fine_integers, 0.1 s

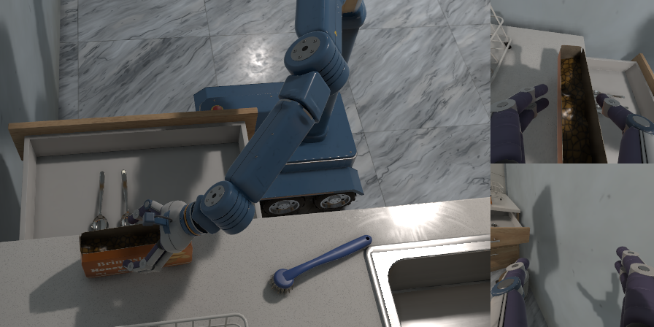R 636 -241 356, 72 66 -22, 69 -62 37, 126, tips 0 -75 146, 12 74 147, -12 74 147. L 525 752 244, 70 -13 -70, -6 -99 12, 72, tips 0 45 146, 12 -44 147, -12 -44 147. Camera 479 1239 1308, -15 -51 -85, -99 14 9
63557,-24056,35603,-19393,-12303,-17993,12610,0,-7489,14558,1152,7365,14673,-1152,7365,14673,52458,75161,24435,27789,-193,11524,7198,0,4523,14594,1152,-4404,14655,-1152,-4366,14658

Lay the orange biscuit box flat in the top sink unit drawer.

63559,-24053,35589,-19382,-12300,-17996,12610,0,-7487,14560,1152,7360,14675,-1151,7360,14675,52374,75225,23066,27814,-184,11518,6305,0,4128,14594,1151,-3861,14655,-1151,-3861,14659
